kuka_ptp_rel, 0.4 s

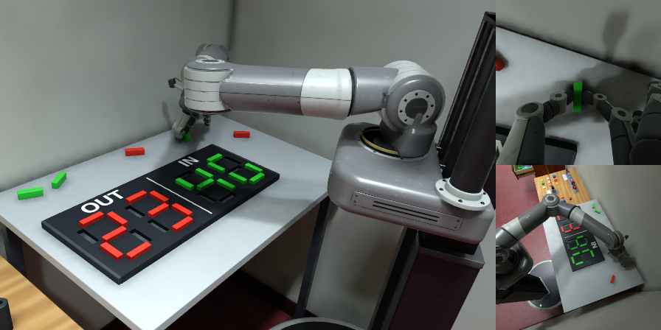R joints -18 94 -82 94 87 88 -10, 660 -315 833, 33 -9 -94, -11 -99 5, 11, tips 0 -19 175, 30 119 162, 0 14 177, -30 115 165. Torso joints 794. Camera 154 883 1439, 20 -86 -48, -95 -28 11

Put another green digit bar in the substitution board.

PTP_REL {A1 -2.38, A2 -2.81, A3 -1.68, A4 5.52, A5 -3.32, A6 3.09, A7 -1.76}
GRIP(0.0)
SET_thumb({thumb_x 0.0, thumb_y 2.0, thumb_z -0.6})
SET_index({index_x 0.0, index_y -9.7, index_z 6.5})
SET_middle({middle_x 0.0, middle_y -1.3, middle_z 0.0})
SET_ring({ring_x 0.0, ring_y -3.5, ring_z 1.9})
SET_torso({t1 1.5})
